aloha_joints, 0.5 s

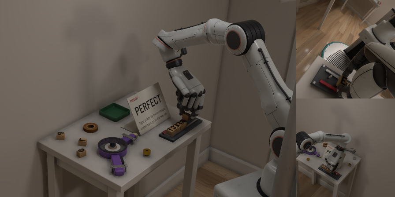R joints -6 40 77 -48 121 124, 584 17 58, 1 6 -100, -94 -35 -3, 11, tips 21 44 176, 22 88 178, 9 64 89, -15 61 79, -31 60 72. Torso joints 418. Camera -776 1040 993, 76 -47 -46, -50 -87 6
[-0.106, 0.698, 1.340, -0.832, 2.118, 2.162, 0.08, 0.021, 0.044, 0.176, 0.022, 0.088, 0.178, 0.009, 0.064, 0.089, -0.015, 0.061, 0.079, -0.031, 0.060, 0.072, 0.418]

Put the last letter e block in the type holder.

[-0.112, 0.708, 1.352, -0.809, 2.082, 2.189, 0.00, 0.022, 0.053, 0.174, 0.023, 0.080, 0.175, 0.009, 0.064, 0.089, -0.015, 0.062, 0.079, -0.030, 0.059, 0.072, 0.418]
